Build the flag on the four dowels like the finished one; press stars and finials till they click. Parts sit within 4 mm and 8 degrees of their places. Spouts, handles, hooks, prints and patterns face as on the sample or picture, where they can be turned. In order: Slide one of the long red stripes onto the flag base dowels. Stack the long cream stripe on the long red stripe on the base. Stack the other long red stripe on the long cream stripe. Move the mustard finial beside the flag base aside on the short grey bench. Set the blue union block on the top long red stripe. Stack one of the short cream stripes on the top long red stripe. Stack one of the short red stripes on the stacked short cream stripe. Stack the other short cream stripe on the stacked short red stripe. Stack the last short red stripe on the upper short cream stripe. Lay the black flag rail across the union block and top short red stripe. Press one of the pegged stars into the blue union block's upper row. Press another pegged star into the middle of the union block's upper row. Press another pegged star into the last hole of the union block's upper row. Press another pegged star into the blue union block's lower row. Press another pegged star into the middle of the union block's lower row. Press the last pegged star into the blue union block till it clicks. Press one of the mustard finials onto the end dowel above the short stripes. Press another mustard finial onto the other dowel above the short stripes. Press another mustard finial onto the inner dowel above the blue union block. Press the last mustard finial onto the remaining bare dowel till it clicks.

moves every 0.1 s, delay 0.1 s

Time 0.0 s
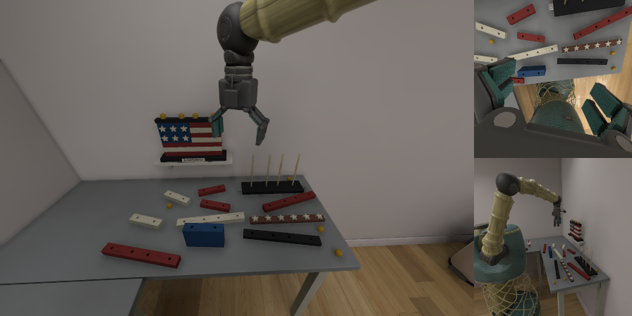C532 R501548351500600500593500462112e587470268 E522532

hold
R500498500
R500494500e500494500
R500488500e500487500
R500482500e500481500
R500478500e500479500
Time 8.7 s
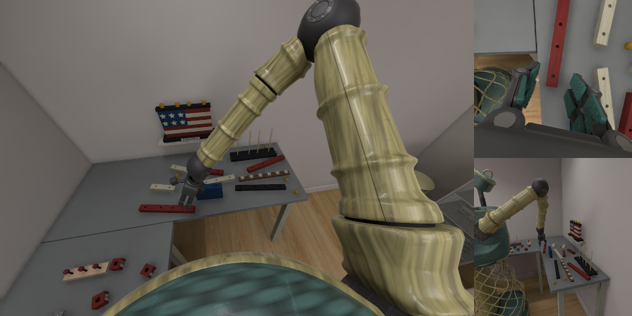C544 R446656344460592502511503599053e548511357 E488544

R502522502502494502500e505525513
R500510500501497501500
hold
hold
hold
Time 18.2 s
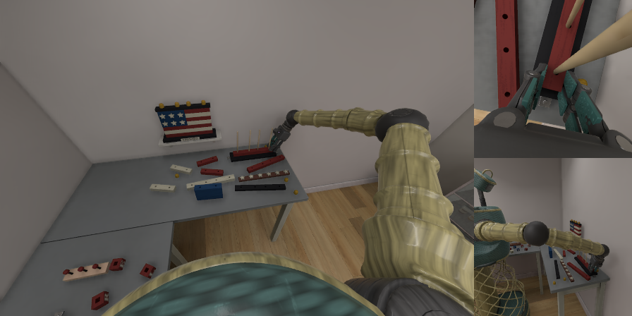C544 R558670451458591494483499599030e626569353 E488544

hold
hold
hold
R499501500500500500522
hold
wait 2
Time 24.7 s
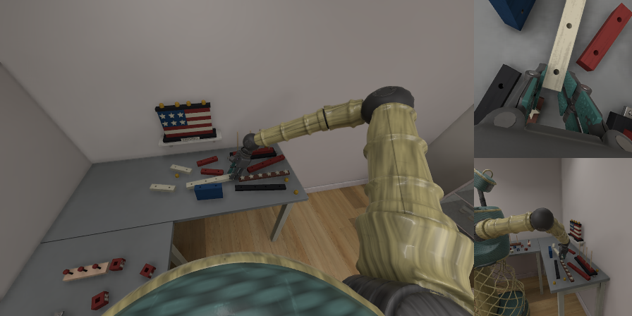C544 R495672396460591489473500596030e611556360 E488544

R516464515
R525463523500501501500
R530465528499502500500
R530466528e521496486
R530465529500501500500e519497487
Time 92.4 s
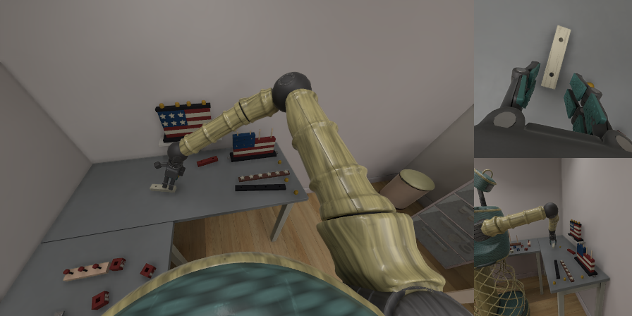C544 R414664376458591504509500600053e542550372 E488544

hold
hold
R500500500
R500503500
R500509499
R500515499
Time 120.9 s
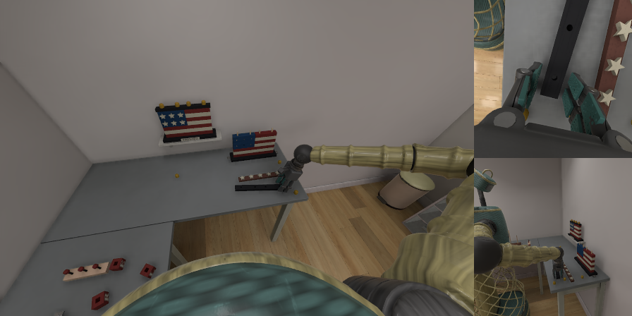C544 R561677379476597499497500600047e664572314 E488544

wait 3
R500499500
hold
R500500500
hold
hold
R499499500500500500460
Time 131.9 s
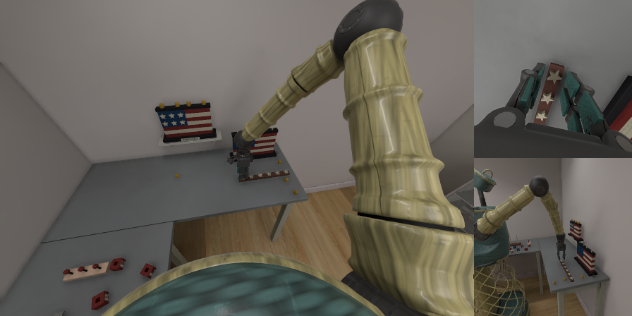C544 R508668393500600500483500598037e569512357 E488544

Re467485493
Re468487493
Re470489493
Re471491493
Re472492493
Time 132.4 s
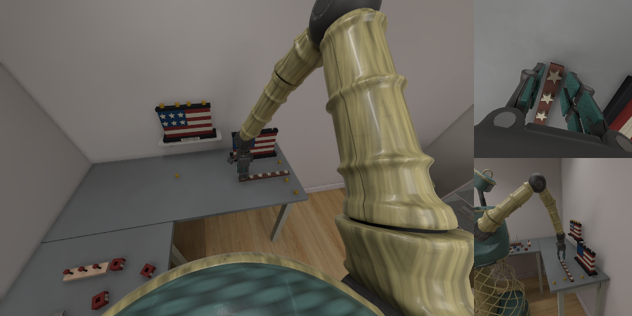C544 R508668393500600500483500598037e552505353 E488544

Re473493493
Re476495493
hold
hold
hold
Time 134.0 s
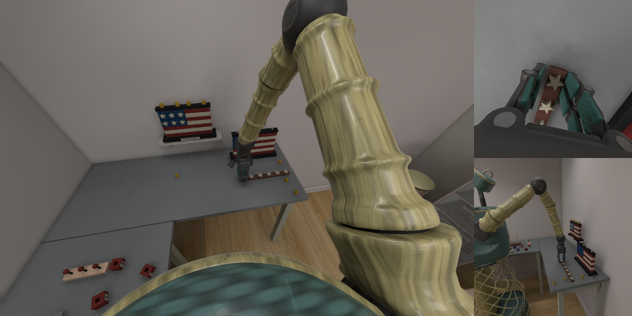C544 R508674393500600500482500598037e538507353 E488544

hold
hold
hold
Re491498498
Re483497496
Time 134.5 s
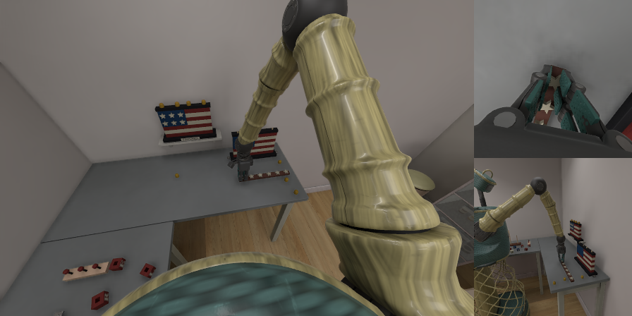C544 R508674393500600500482500598016e538507353 E488544

Re480497495
Re480498494
R500499499e480498494
Re480499494
Re481499495
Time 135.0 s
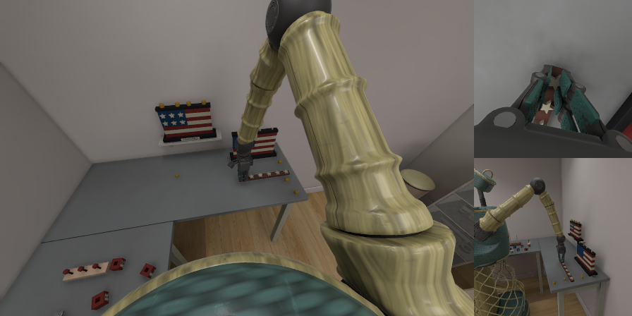C544 R508675393500600500482500598016e528506351 E488544

Re481500495
Re481501494
Re481501494
R499495500e486497493
R499488500e494492492
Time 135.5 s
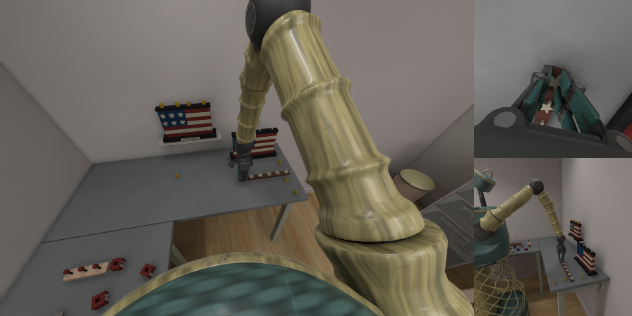C544 R508674393500600500482500598016e518506348 E488544

R500485501502500500500e500489492
R499487504505500501500e502488492
R498490507509500502500e503489493
R496491511514500503500
R496489513518500503500
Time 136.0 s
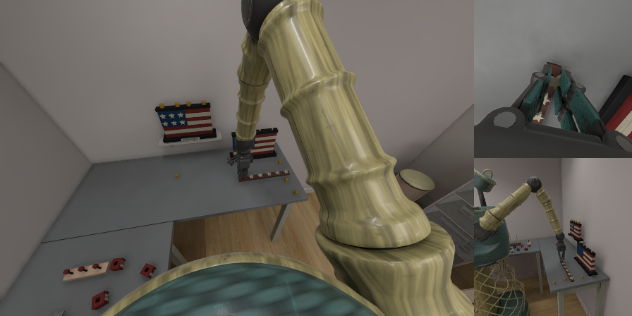C544 R508669394499600505482495598016e517500344 E488544

R496489513519500503500
R496489514519500504500
R496489514519500504500
R497489514518500504500
R496489514519500503500
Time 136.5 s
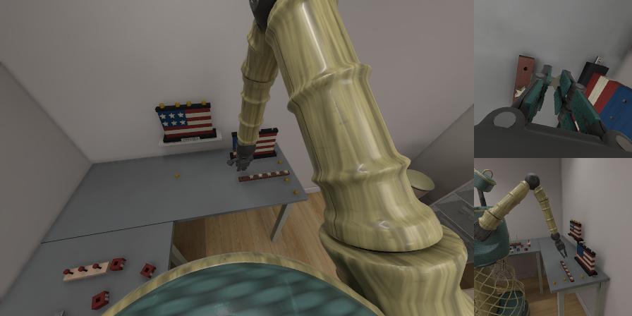C544 R506663402493591540483459590016e520496341 E488544

R496489514519500503500e502504503
R495489514519500503500e503506506
R496489514519500504500e501508507
R497489514519500504500e497511508
R496489513519500503500e495513509
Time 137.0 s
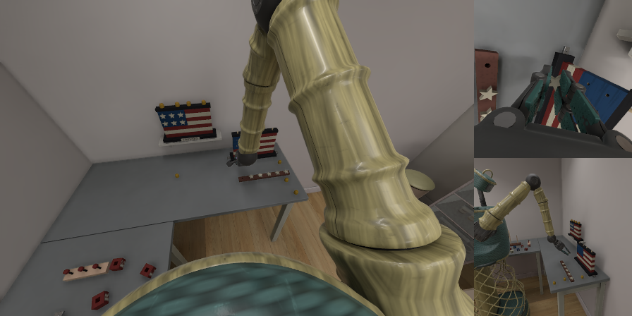C544 R504656410487571569487430570016e521498343 E488544

R496489513519500503500e493515510
R496489513519500504500
R497489514519500504500
R497489514519500503500
R496489513519500503500
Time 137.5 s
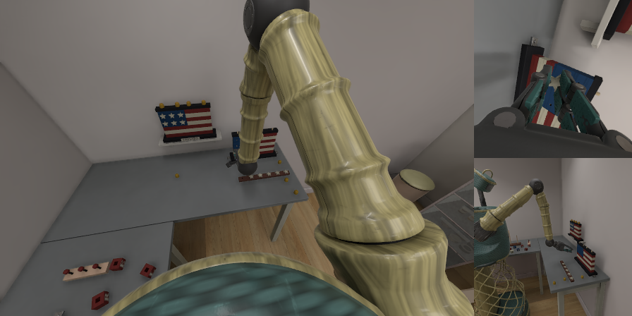C544 R502650417483543589492410542016e518506348 E488544

R496489514519500504500
R496490514519500504500e493528514
R497492512517501503500e494525512
R498494511514501502500
R498497507510500502500
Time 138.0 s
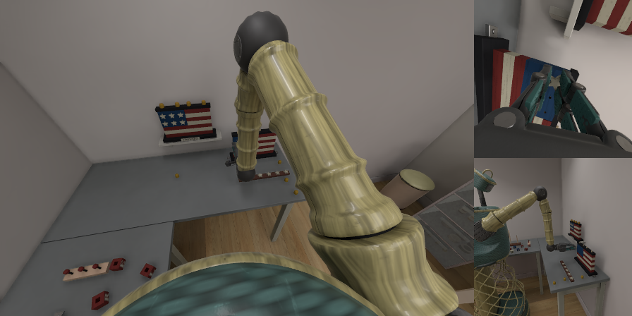C544 R500644424482510598498400510016e513518354 E488544

R499499503505500501500
R500500501
hold
hold
hold
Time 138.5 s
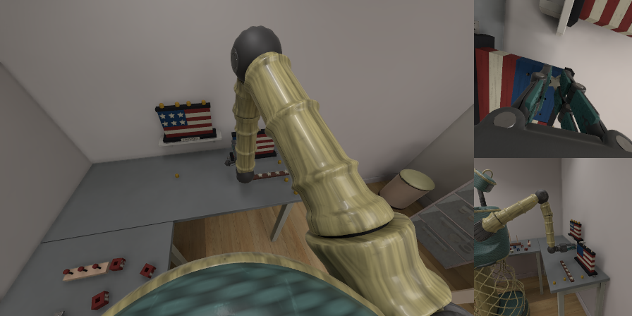C544 R499643426482500598500400500016e512523356 E488544

hold
R500500500
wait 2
R502502502501499500500
R505503504
R506503505
R505502505
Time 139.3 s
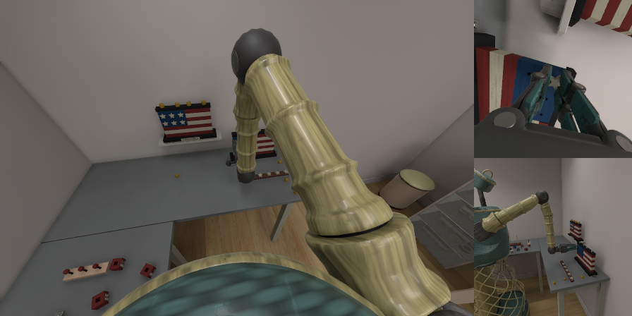C544 R500644427481500598500400500016e512524357 E488544

R502501504
R500500504
R499500505
R499500506
R498500507
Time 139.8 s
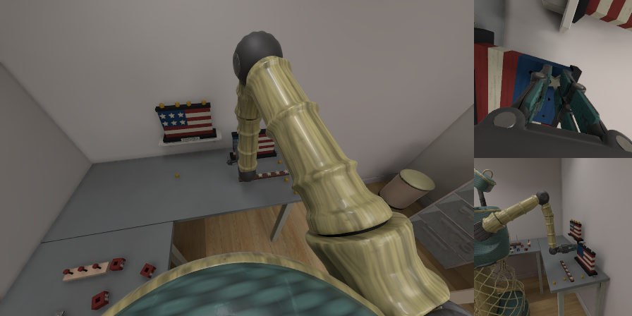C544 R501645430481500598500400500016e513525357 E488544

R498500510
R498500509
hold
hold
R500500501
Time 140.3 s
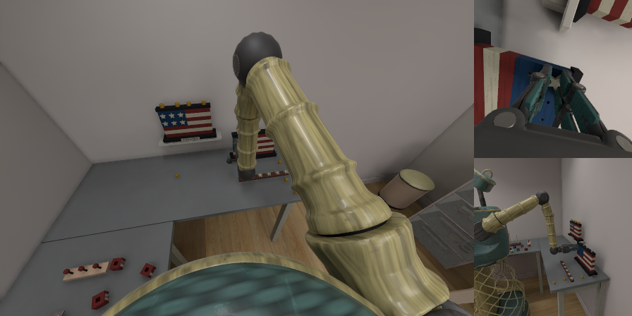C544 R501644432482500598500400500016e513526358 E488544

R501500498
R501500497
hold
hold
R500500498501501500515
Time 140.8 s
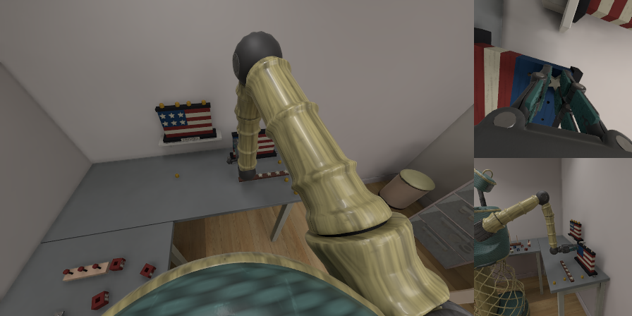C544 R501644432481500598500400500016e513525357 E488544

hold
R500500499500500500500
hold
R500500499
R501500493e502499500
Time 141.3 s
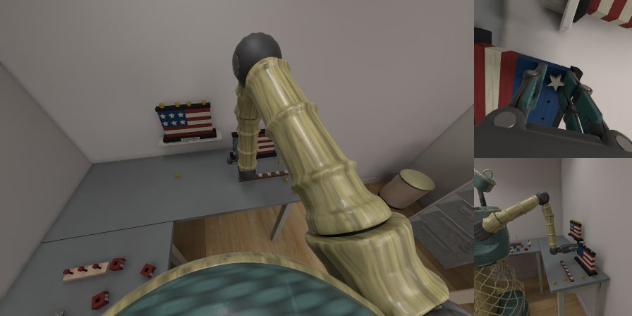C544 R501645431481499598500400499032e512526357 E488544

R502500487e502497500
R503501485497500499500e502494498
R504503485494500499500
R505505487490500498500
R507508488485500497500
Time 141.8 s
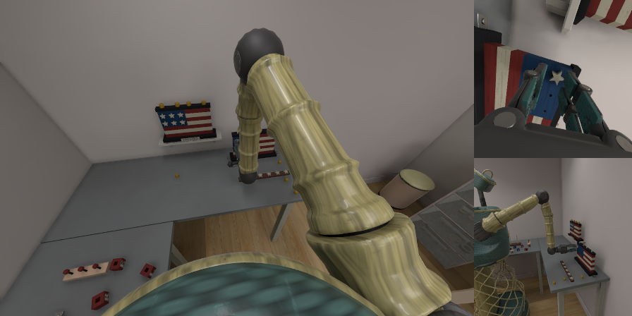C544 R502645426481502598499400502032e513523357 E488544

R507509489483500497500
R508509488482500497500
R508509487482500497500e512475489
R508510487482500497500e513476490
R508510487481500496500e513478489
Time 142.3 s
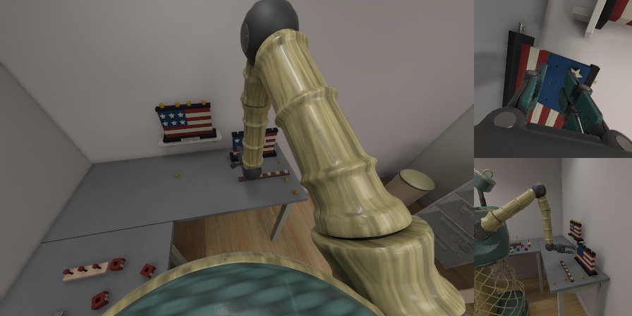C544 R507650419482534593494406533032e518511351 E488544

R508509487481500496500e512478489
R507509487482500497500e511481490
R508509487482500497500e511483491
R508509487481500497500e510485491
R508509486481500496500e510487492
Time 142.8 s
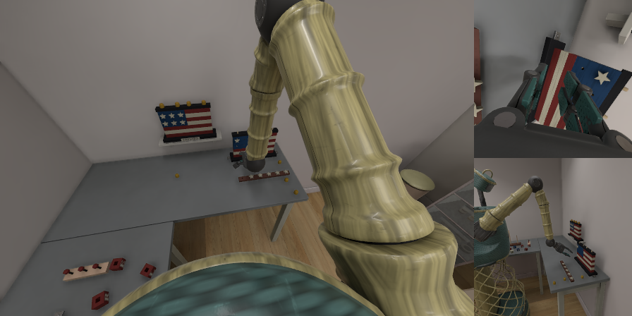C544 R511656412486563576488422562032e524501346 E488544

R508509487482500496500
R508509487482500497500
R508509487482500497500
R508509487482500496500
R508509487482500496500
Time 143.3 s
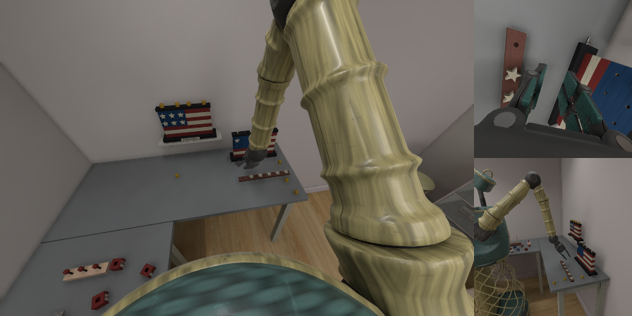C544 R516661405490586551484448584032e529496343 E488544

R507509486481501497500
R507509487481501497500
R507509489482500497500
R506510490483500497500
R504510492484500497500
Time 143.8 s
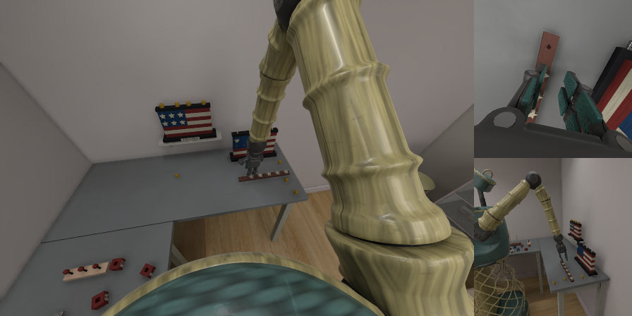C544 R520666398496598519483481597032e531497345 E488544

R503508495488500497500
R501505498492500498500
R500503499
hold
hold
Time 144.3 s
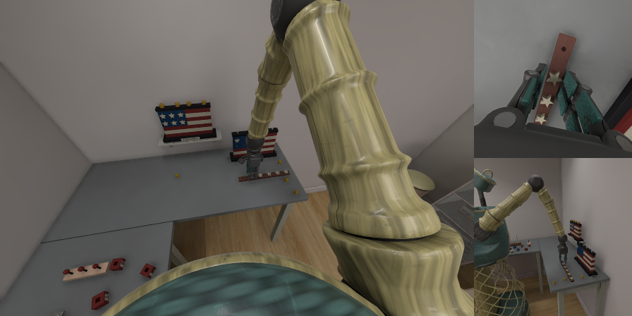C544 R521670396500600500482500598032e531502349 E488544

hold
R500504500500499500500
R500508500
R500510500
R500509500
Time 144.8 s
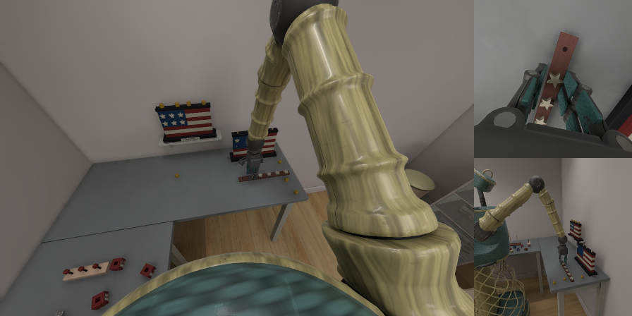C544 R521673396500600500482500598032e531503350 E488544

R500505499
hold
R500500500
hold
R500500500500500500469
hold
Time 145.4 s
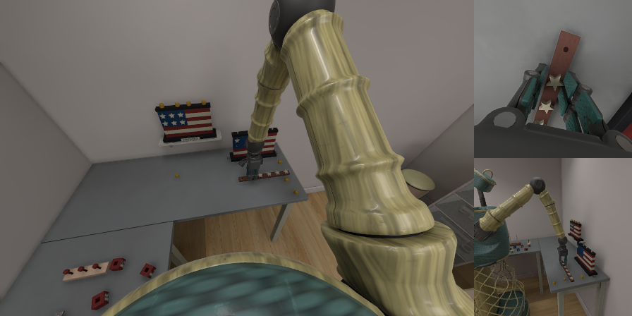C544 R521675396500600500482500598032e531505351 E488544

hold
hold
R500499500
R500493500e496494495
R499486500501500500500e497489492
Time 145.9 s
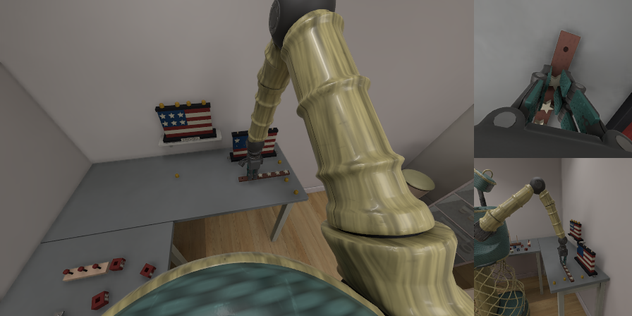C544 R522674396500600500482500598016e531505351 E488544

R498485502503500500500e500487491
R498488505507500501500e501489492
R498490510512500502500e502489492
R496490512516500503500e502489492
R495489513518500504500
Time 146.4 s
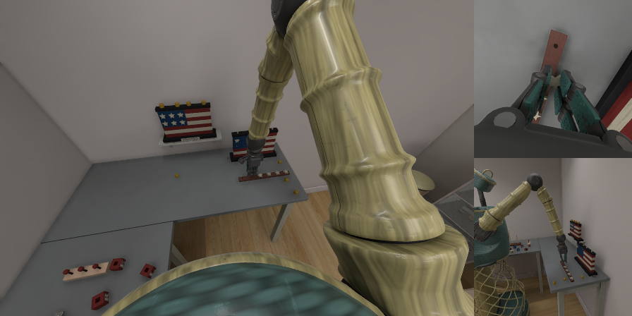C544 R521668399498599513482487597016e530499347 E488544

R495489513518500504500
R495489514518500503500
R495489515519500503500e500497497
R495489514519500504500e503500500
R496489514519500504500e501502502
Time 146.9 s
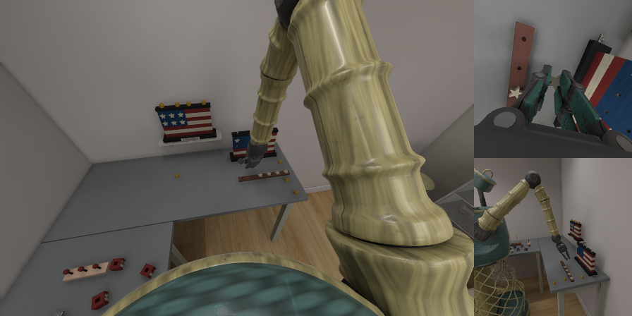C544 R518661407492588546484453587016e531496344 E488544

R496489514519500504500e499505504
R495489513519500503500e497507506
R495488514519500503500
R495489514519500504500
R496490514519500504500
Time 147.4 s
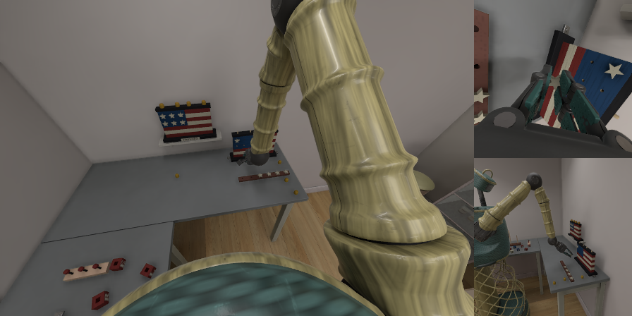C544 R516655414486567573487426566016e530498346 E488544

R496489514519501503500
R495488514519501503500e493519511
R495488514519500503500
R496489514519500504500
R496489514519500504500
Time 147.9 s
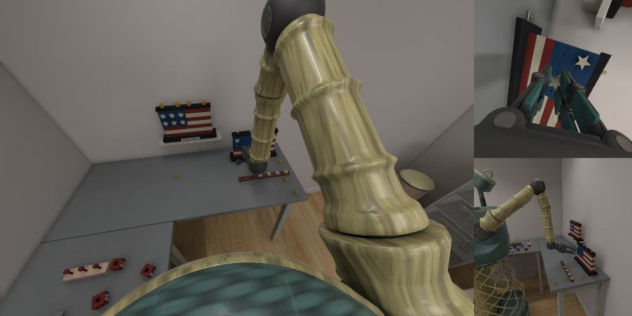C544 R513648422483537591493407536016e527507351 E488544

R496490513519500503500
R496490513519500503500
R497493512517500503500e496525513
R498496510513500502500e499521511
R498498506507500501500
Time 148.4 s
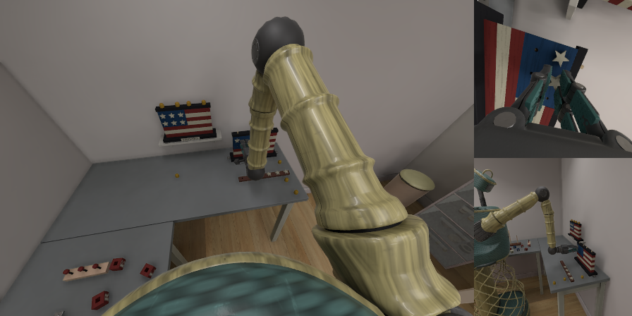C544 R511643428482505598499400505016e524519358 E488544

R499499502503500501500
R499500500
hold
hold
hold
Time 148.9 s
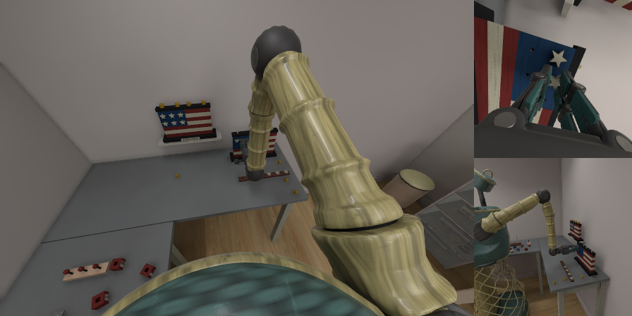C544 R511643429482500598500400500016e524523360 E488544

R502501501
R504503502
R505504503
R505503503501500499500
R503501504
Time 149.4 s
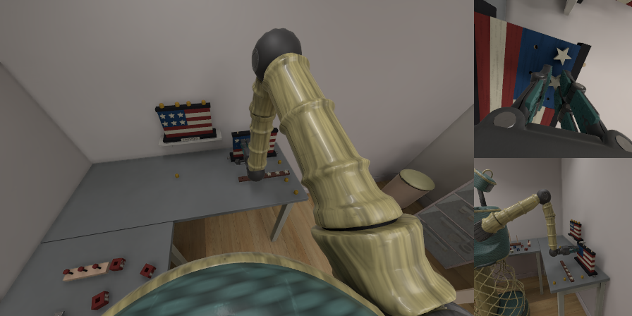C544 R512644430482500598500400500016e524524360 E488544

R500500504
R499499505
R499500505
R499500507
R498500508
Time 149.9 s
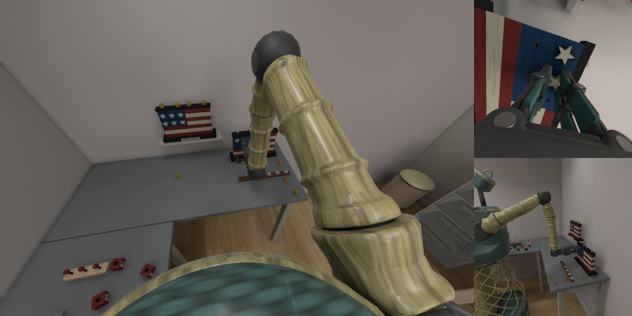C544 R513645433482499598499400499016e524525361 E488544

R499500506
hold
hold
R500500501
R501500498
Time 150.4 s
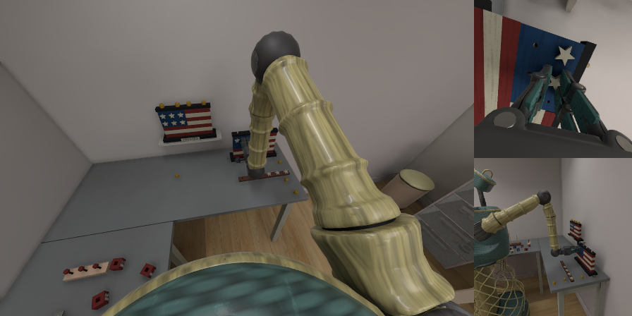C544 R512645434482500598499400499016e524526361 E488544

R501500497
hold
hold
R500500499500500500515
hold
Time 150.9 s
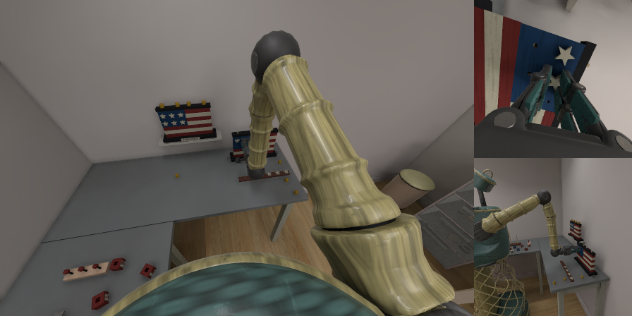C544 R513644433482500598499400499016e524525361 E488544

hold
hold
R500500498
R501500492
R502500485499500500500
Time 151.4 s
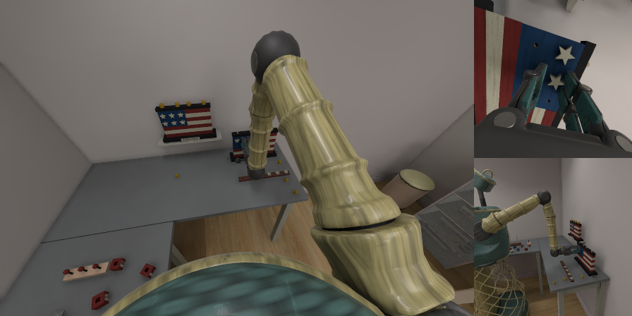C544 R513645432482500598499400499032e524525361 E488544

R504501484496500500500e504492497
R505503486493500499500e506488496
R507507488488500498500e507481493
R508509487483500497500e507476489
R508510487481500496500e508473487
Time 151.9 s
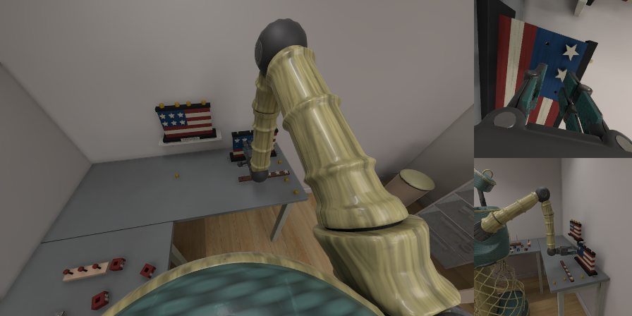C544 R516647425482514597497401514032e526520359 E488544

R509510486480500496500
R509510486480500497500
R509510486481500497500
R509510487480500496500
R509510486480500496500e511479488
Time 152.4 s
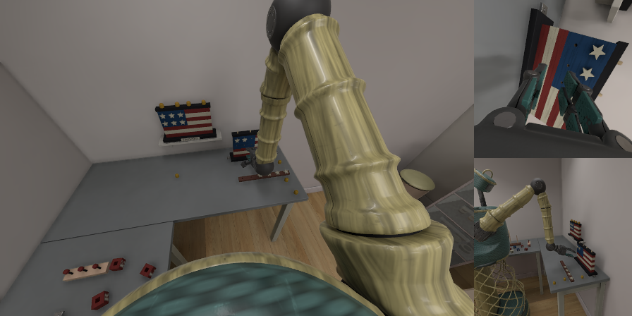C544 R521653418484548586491412547032e530507352 E488544

R509510486480500496500e513481489
R510510486480500497500
R509510486481500497500
R509509487481500496500
R509509486480500496500
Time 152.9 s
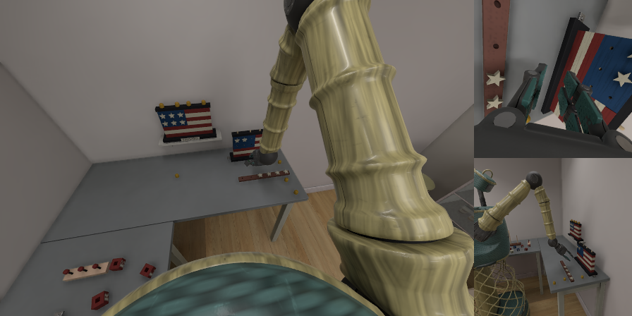C544 R525658411488574566487433573032e536498346 E488544

R510509486480500496500
R510509486480500497500
R509510486481500497500
R509510487481500496500
R508511488480500496500
